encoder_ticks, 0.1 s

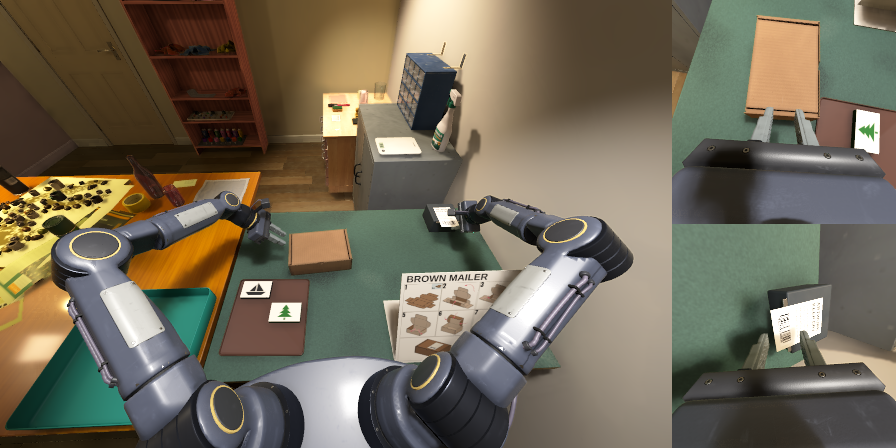R joints 48 50 21 66 -23 28 -113, 613 -547 113, 54 -5 -84, 84 -7 54, 44. L joints 29 58 39 75 -17 56 -85, 574 132 143, 1 -61 -79, -100 -1 0, 30. Torso joints 519. Base. Head -6 48. Camera 52 -9 781, 66 -7 -74, -10 -99 0
2589,2612,2285,2801,1783,2364,757,44,2375,2703,2490,2907,1851,2686,1084,30,519,0,0,2048,1980,2593

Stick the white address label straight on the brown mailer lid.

2588,2612,2284,2803,1782,2362,759,44,2375,2703,2490,2907,1851,2686,1083,30,519,0,0,2048,1982,2593
